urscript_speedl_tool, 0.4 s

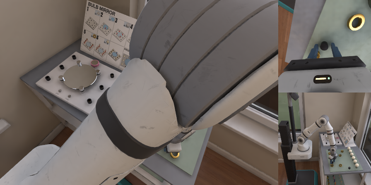R 175 645 169, 0 100 1, -3 -1 100, 44. Base. Camera 671, 7 82 56, 100 -8 0

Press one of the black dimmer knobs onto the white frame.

speedl(in_tool([-0.001, -0.001, 0.009, 0.00, 0.00, 0.00]), a=5)
rq_move(153)
set_base([0.000, 0.000, 0.000])
